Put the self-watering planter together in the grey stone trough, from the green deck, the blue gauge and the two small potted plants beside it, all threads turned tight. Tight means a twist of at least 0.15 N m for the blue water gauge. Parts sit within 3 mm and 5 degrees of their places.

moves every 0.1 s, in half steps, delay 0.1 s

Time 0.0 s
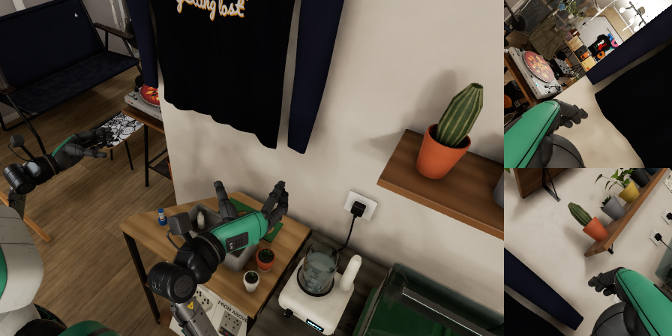C544 R506621360506508600600496494096t515488623i521606624m504606625r487607622l472604602e507691280 L405661436598498520519492402096t515512623i521394624m504394625r487393622l472396602e330737382

hold
B503501500
B511503500
R501500503 B521505500
B527506500
B527506500
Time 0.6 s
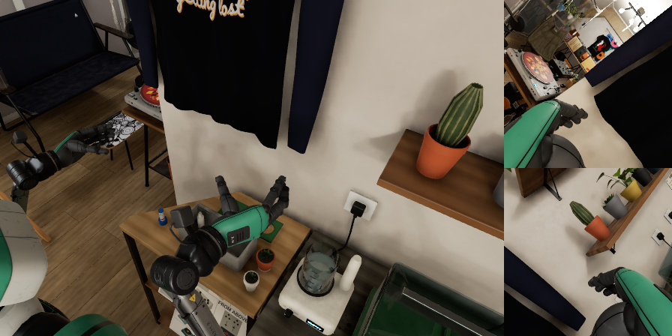C544 R507620365506507600600496494096t515488623i521606624m504606625r487607622l472604602e508691284 L406660441598498520519492402096t515512623i521394624m504394625r487393622l472396602e331737386

B521505500
hold
hold
hold
hold
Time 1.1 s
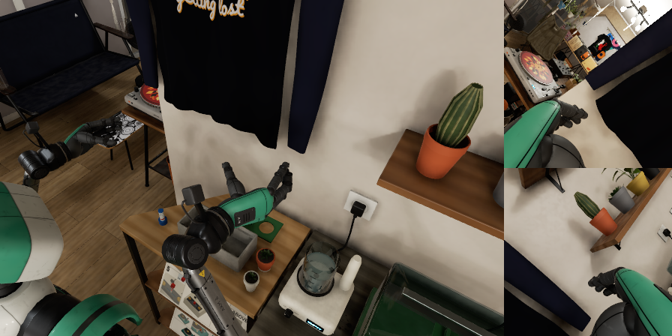C544 R509620372506507600600496494096t515488623i521606624m504606625r487607622l472604602e510691292 L408660448598498519519492402096t515512623i521394624m504394625r487393622l472396602e333737394

hold
hold
hold
hold
hold
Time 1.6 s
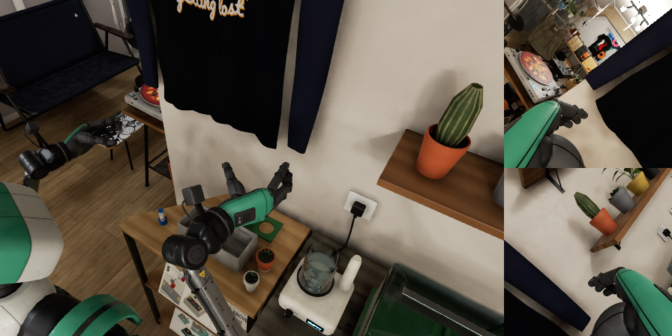C544 R509621373506508600600496494096t515488623i521606624m504606625r487607622l472604602e510691292 L408661448598498519519492402096t515512623i521394624m504394625r487393622l472396602e333737394

hold
hold
hold
Ri501500500r500494501l500499500
Ri502500500m501500500r500467498l502482507
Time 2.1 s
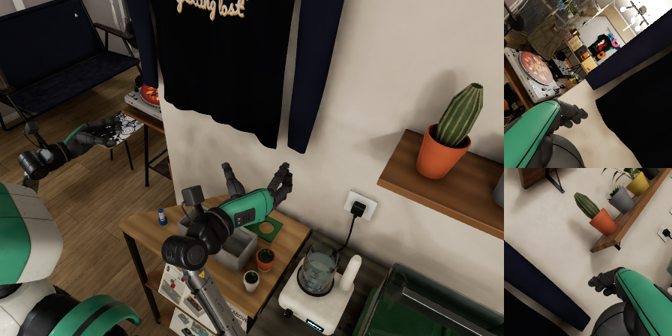C544 R509621373506508600600496494096t515488623i521606624m504606625r487607622l472604602e510691292 L408661448598498520519492402096t515512623i521394624m504394625r487393622l472396602e333737394

Rm502500500r502438474l505451500
Rm502500500r502445453l507438474
Ri501500500r503470452l505457455
Rl503485459
Rr500499491l500500480
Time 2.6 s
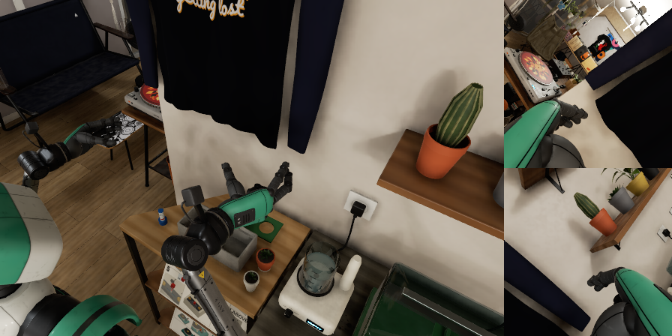C544 R509621373506508600600496494096t515488623i523605624m506606625r490540574l478538572e510691292 L408661448598498520519492402096t515512623i521394624m504394625r487393622l472396602e333737394

hold
R501504503499498497500t500505501i500492501m500495500r500501496l500500498
R501516510496492491500t500510501i500486501m500489500
R503536523494482480500t500512501i500486500m500488500
R508560537488470465500t500513500i500489500m500488500
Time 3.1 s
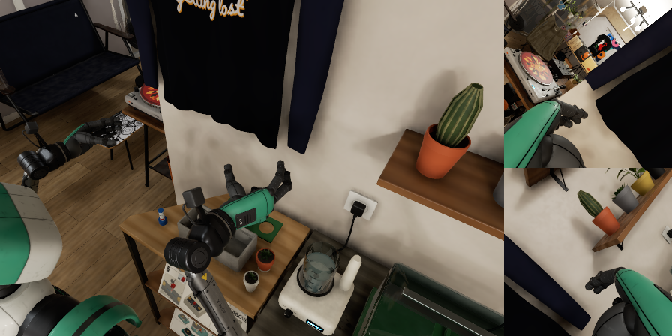C544 R509623374502509600600491498086t515495624i524594626m506599625r490540567l478539560e510693293 L408661448598498520519492402096t515512623i521394624m504394625r487393622l472396602e333737394

R511582548487462452500t500512500i500488500m500488500
R513596557485456444500t500513500i500487500m500488500
R511602560484454441500t500513500i500488500m500488500
R510602562483452439500t500512500i500489500m500488500
R509604563483452439500t500510500i500495500m500488500
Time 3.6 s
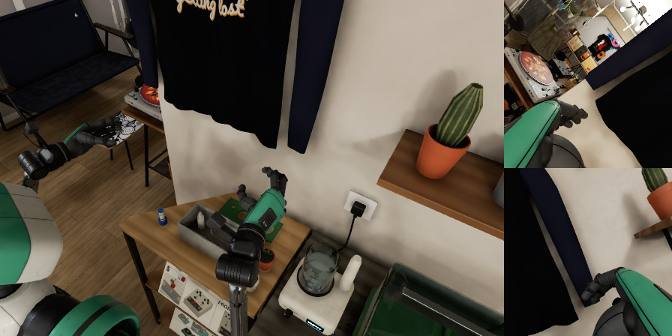C544 R510646388475529592580453537048t515515624i524575625m506580625r490540566l478539560e498720297 L408661448598499519519492402096t515512623i521394624m504394625r487393622l472396602e333737394

R509604566482450438500t500507500i500496500m500495500
R508602568481450439500t500502500m500496500
R505602569481450439500t500499500i500499500m500499500
R504602568482450438500t500505499i500496499m500495499r500500499l501500499
R504602568482450438500t500501500i500499500m500499500r501500500l501500500e521472566
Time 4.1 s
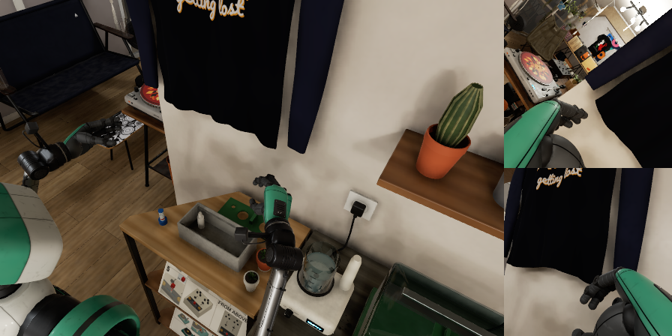C544 R512675404463561570523433571034t515522624i524570625m506571625r490540566l478539560e498720297 L408661448598498520519492402096t515512623i521394624m504394625r487393622l472396602e333737394

R501602568482450438500t500504500i500498500m500498500
R500602570482450438500t500499500i500502500m500501500
R499604567480452437500m500501500
R500604566480452437500t500499500r499500500
R500604566482452438500
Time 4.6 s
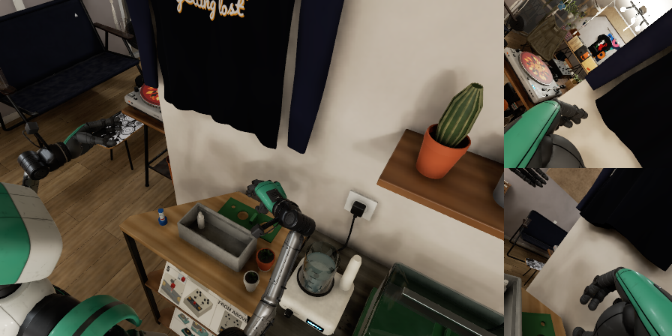C544 R513703421479588543456452576030t515524624i524570625m506569625r491540566l479539560e502712316 L408661448598498520519492402096t515512623i521394624m504394625r487393622l472396602e333737394

R499604564483452439500
R497602559484456441500
R499594548487464452500
R500578535490474466500
R500554519495486481500
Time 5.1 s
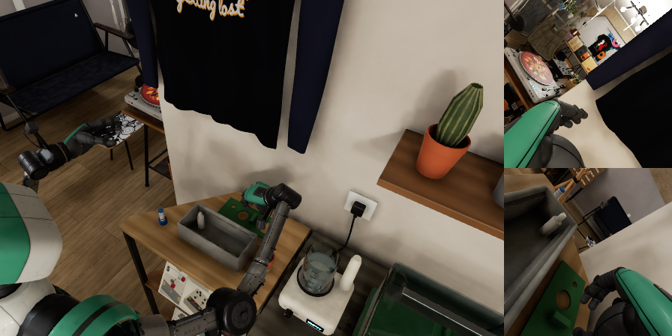C544 R514730435510596526417493555031t515524624i524570625m506570625r490540566l479539560e498704338 L408661448598498520519492402096t515512623i521394624m504394625r487393622l472396602e333737394

R500530507499494490500
R500512500
hold
hold
hold
R498504496498502499500t500505500i500497500m500495500
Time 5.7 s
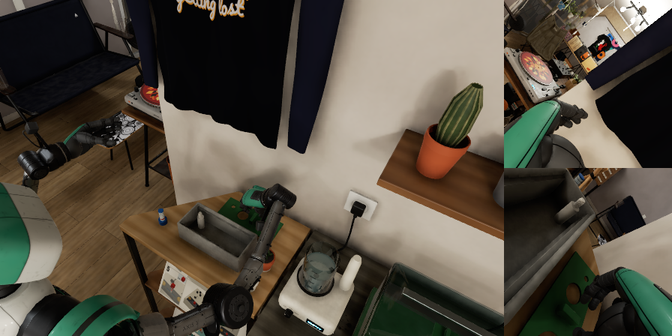C544 R514735436515596525414500551031t515524624i524570625m506570625r490540566l479539560e496704341 L408661448598498520519492402096t515512623i521394624m504394625r487393622l472396602e332737394

R495508490
R495516490i500496500
R497522493t500502500i500497500m500498500
R497524498t500503499i500499500m500498499
R498522499498500499500t501512497i499496499m500494498r500500497l500500498
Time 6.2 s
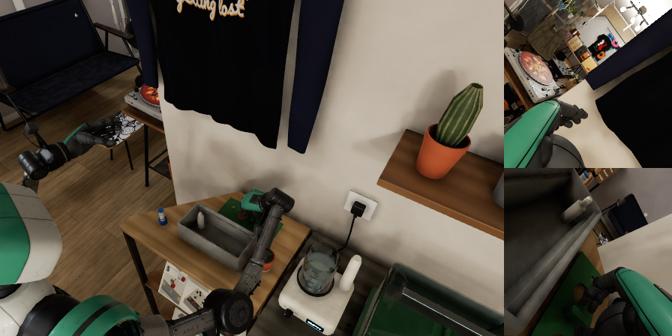C544 R514739435515596525415500552021t515529624i524565625m506564625r490540566l479539560e496706339 L408661448598498519519492402096t515512623i521394624m504394625r487393622l472396602e332737394

R500516500t499500500i500501500m500499500r500500499l500500499
R500508500t500506498i500497499m500497499r500500499l500500499
Rt500505498i500497499m500497499r500500497l501500497
Rt501507498i500496499m500497499
hold
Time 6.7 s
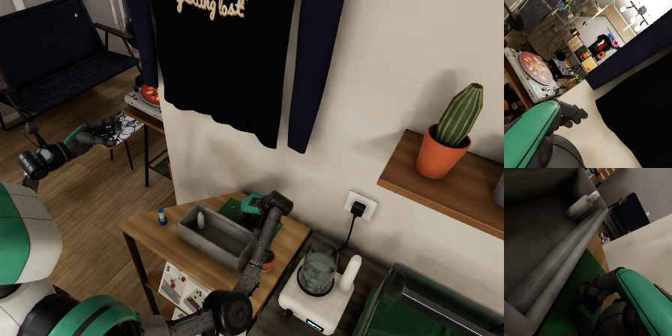C544 R513742435516596524414501552010t515536622i523562624m506561624r490540563l479539557e496707339 L408661448598498520519492402096t515512623i521394624m504394625r487393622l472396602e332737394

Rt500503499m500497499r500500497l501501498
Rt499501502i498495500m498493499l500501498
Rt500507501i498489496m498489495
Ri498490496m499491495
Rt501510498i499494496
Rt501512498i499496498m500495497
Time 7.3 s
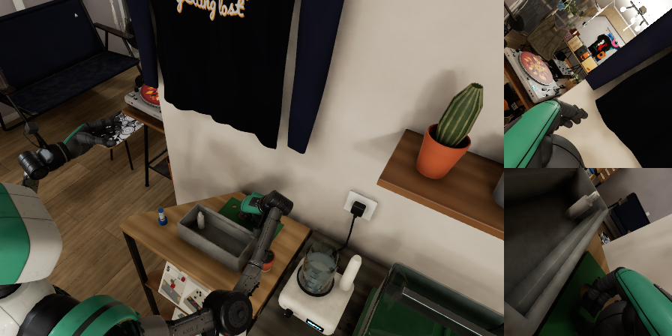C544 R513742435516596524414501552008t515534625i522557623m504556623r490540560l479540554e496707339 L408661448598498520519492402096t515512623i521394624m504394625r487393622l472396602e332737394

Rt501512497m500496497
hold
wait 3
R500484500
R498466499
R492432493
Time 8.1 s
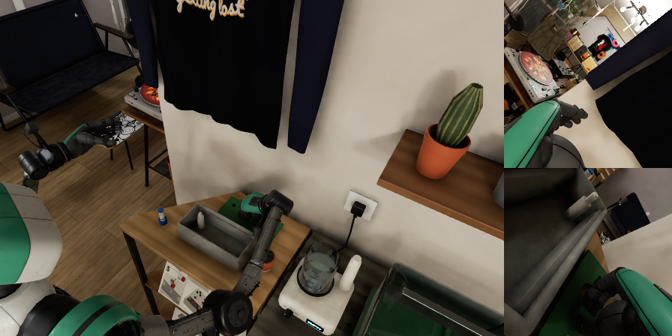C544 R514740435516596524415501552007t515535625i521558623m504558622r490540560l479540554e496707339 L408661448598498520519492402096t515512623i521394624m504394625r487393622l472396602e332737394

R481406484498500499500
R462388466498500496500
R441390446496500495500
R419414428493500491500e527498451
R409444419492500490500
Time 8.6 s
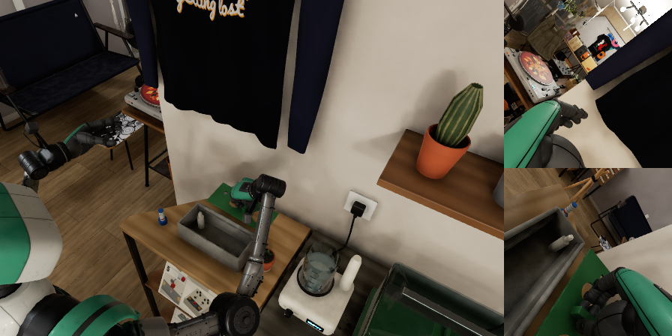C544 R504716427519596522415505552007t515535625i521558623m504557622r490540560l479540554e500703335 L408661448598498519519492402096t515512623i521394624m504394625r487393622l472396602e332737394

R412484421491500492500
R427510435494500494500
R451528457495500497500
R474530477
R491520492
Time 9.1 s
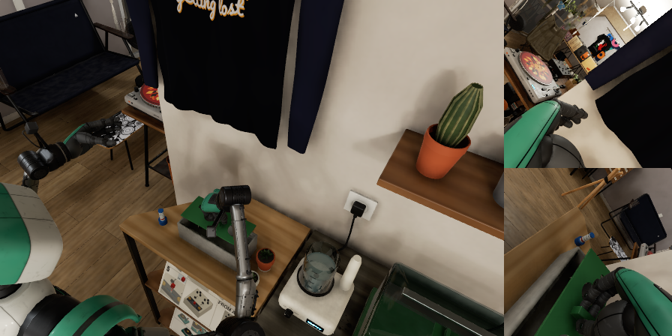C544 R487715411526595518416513552007t515535625i521558623m504557622r490540560l479540554e504707322 L408661448598498519519492402096t515512623i521394624m504394625r487393622l472396602e333737395

R497508498
hold
hold
hold
R500498500500500496500
R500498500500500493500
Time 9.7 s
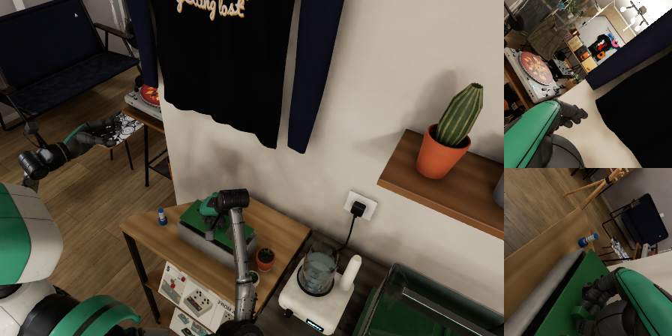C544 R486717410525595517415513552007t515535625i521558623m504557622r490540560l479540554e503708321 L408661448598498520519492402096t515512623i521394624m504394625r487393622l472396602e333737395

R498498499498500492500
R498500499498500492500
R498504499
R498508499
R500510500
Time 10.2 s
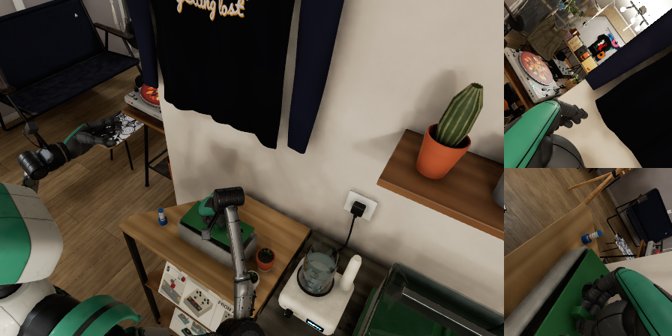C544 R486717410531594516416519552007t515535625i521558623m504557622r490540560l479540554e504707322 L408661448598498520519492402096t515512623i521394624m504394625r487393622l472396602e333737395

R500510500
R500510500
R500510500
R498510499
R498508499
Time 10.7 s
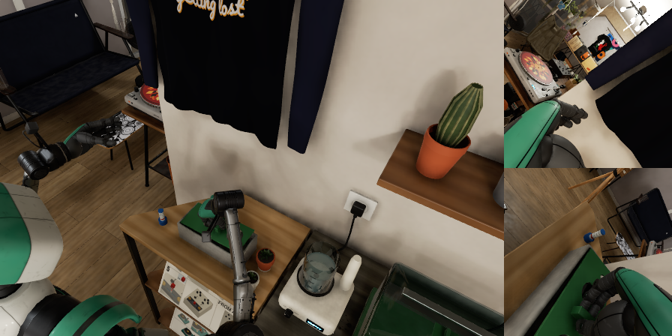C544 R486720410531594516416519551007t515535625i521558623m504557622r490540560l479540554e503708321 L408661448598498520519492402096t515512623i521394624m504394625r487393622l472396602e333737395

R498508499501500503500
R501510498499500506500
R503510499498500508500
R503510502499500509500
R502510501501500510500
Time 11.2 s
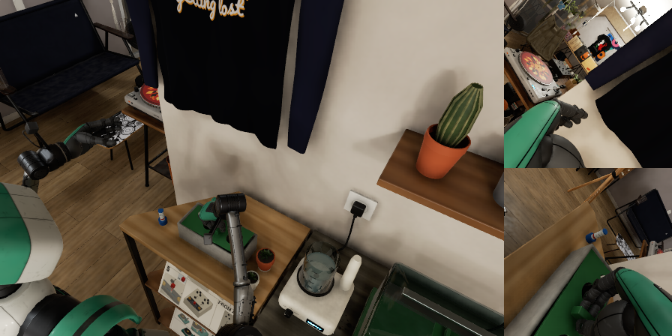C544 R486723410528595515416517551007t515535625i521558623m504557622r490540560l479540554e503709320 L408661448598498520519492402096t515512623i521394624m504394625r487393622l472396602e333737395

R503510499500500507500
R504510498501500505500
R501508498501500505500
R500508500
R500508500
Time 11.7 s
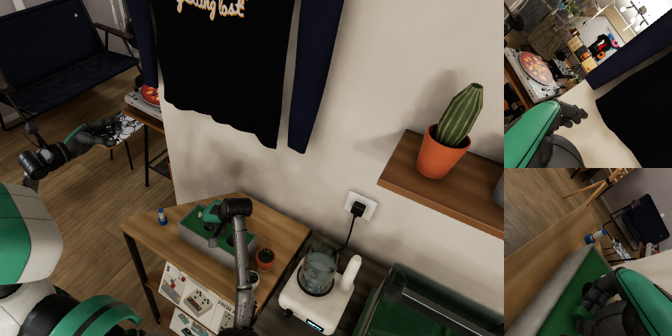C544 R487726410522596516415511552007t514535625i521558623m504557622r490540560l479540554e503711318 L408661448598498519519492402096t515512623i521394624m504394625r487393622l472396602e333737395

R500498500
hold
hold
hold
hold
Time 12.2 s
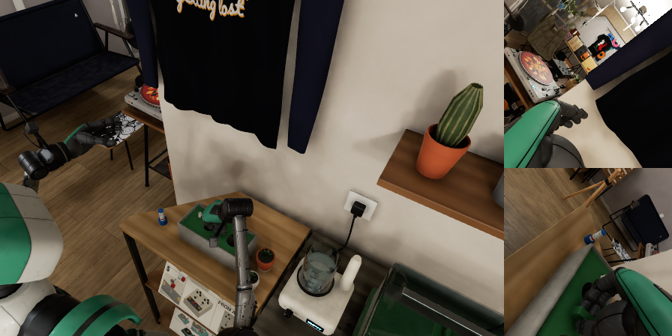C544 R487726410522596516415510551007t514535625i521558623m504557622r490540560l479540554e503711318 L408661448598498520519492402096t515512623i521394624m504394625r487393622l472396602e333737395

hold
R501500498t501508498i500496499m500497499
Rt500502500i500499500m500499500
R501498498t500499500i500501500m500501500
R500492500t500499500i500501500m500501500
R496472502t500498500i500502500m500502500
R487450506499498502500t500498500i500502500m500502500
R464442513495496504500t500492499i500508501m500507501r500500501l500500501
R442446523493494508500t501486499i501516502m501515502r500500502l500499503
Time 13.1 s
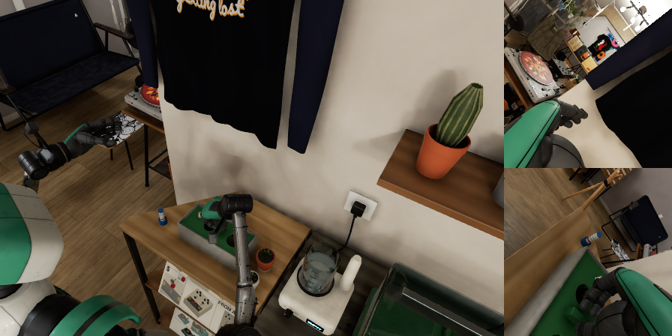C544 R486720411521596516415510551013t514532626i522560623m504560622r490540560l479540554e503709321 L408661448598498520519492402096t515512623i521394624m504394625r487393622l472396602e333737395

R417466534490492508500t501485499i501519502m501518502l500499504
R400490542489488510500i502513501m502512501r500500502l501499504
R391510546488486512500i501505501m502505501r500500502l500500502
R388520547487488513500i501499500m501500501r500500502l500500502
R388530547487488513500i500497500r500500502l500500501
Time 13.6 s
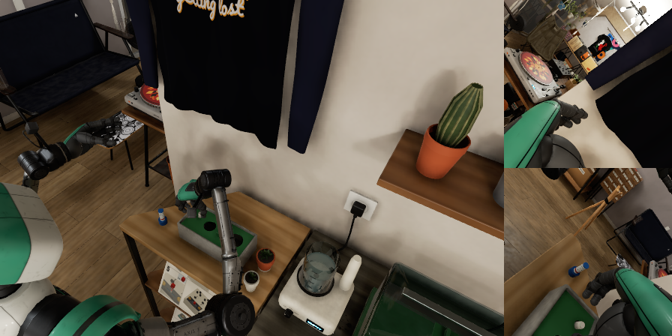C544 R464714420512599509410507543048t515516625i523580625m506578625r490540563l479539558e496707339 L408661448598498520519492402096t515512623i521394624m504394625r487393622l472396602e333737395

R392536544488488512500m500499500r500500502
R407536538491488511500r500500502
R427532528495492509500t500501500
R455524517497496505500
R479514508498498503500
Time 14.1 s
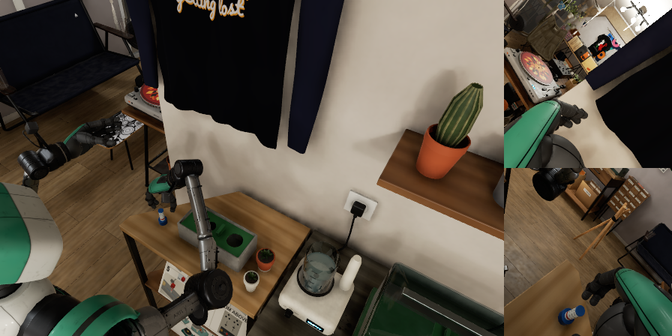C544 R439723430502600499406502533047t515516625i523578625m506577625r490540566l478539559e482710353 L408661448598498520519492402096t515512623i521394624m504394625r487393622l472396602e333737395

R493506503
hold
hold
hold
R502514504502500501500i500499500m500499500
R505532508t500512498i500495499m500495499r500501499l501500499
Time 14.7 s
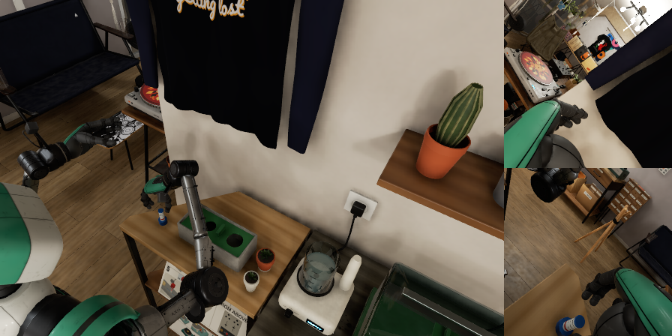C544 R435725431501600498405501532046t515516625i523578625m506577625r490540566l478539559e480710355 L408661448598498520519492402096t515512623i521394624m504394625r487393622l472396602e333737395

R505552508t500502500i500498500m500498500r500501500l501500500
R502562504t500507499i500496500m500496500
R502562501t501519495i499489498m500490497r500500498l500501498
R500554500502500501500t500502500i500499500m500499500r500500501l500500501
R500538500t500493502l500500501
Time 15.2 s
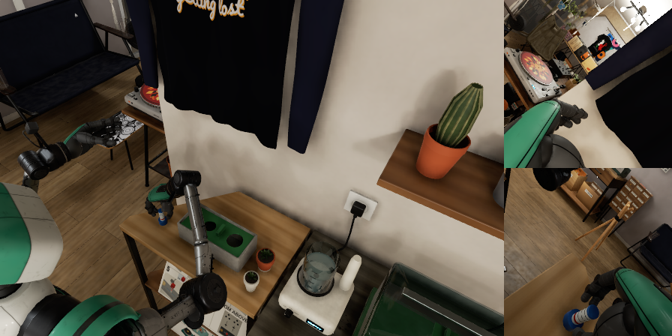C544 R436738432500600499405500532028t515527623i523571625m506571624r490541565l479539559e479715352 L408661448598498520519492402096t515512623i521394624m504394625r487393622l472396602e333737395

R498522499t499487503
R501518498t499488502
R500516500t500491501
Rt500498500
Rt501501500
